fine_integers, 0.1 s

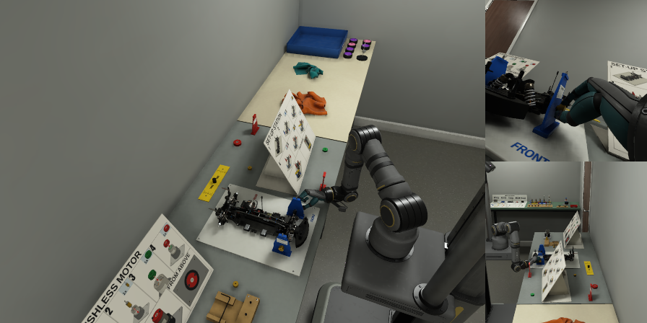R 390 -107 47, 58 64 -51, 66 0 75, 5, tips 13 27 104, 13 53 105, 5 38 53. Base. Camera 230 706 1066, 32 -66 -68, -92 -38 -6
39030,-10650,4746,15402,21371,14953,539,1329,2743,10437,1278,5258,10544,511,3827,5263,0,0,0

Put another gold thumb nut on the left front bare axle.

39198,-10580,4774,17873,22522,13815,0,1373,3902,10063,1509,3854,10061,508,3829,5256,3,2,1
